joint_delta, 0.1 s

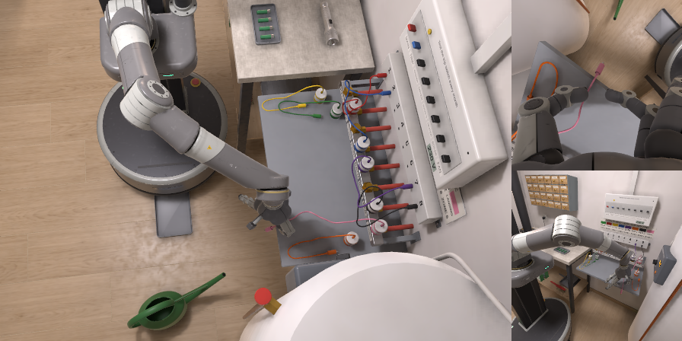R joints -5 62 48 81 142 -60 48, 629 384 47, 11 10 -99, -82 -55 -15, 27, tips 0 -26 158, 30 125 157, 0 24 160, -30 125 157. Torso joints 736. Base. Camera 955 190 1597, -30 9 -95, 11 99 6

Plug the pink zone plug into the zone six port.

R516468439588406680625500t500500500i500500500m500500500r500501500 B500500500
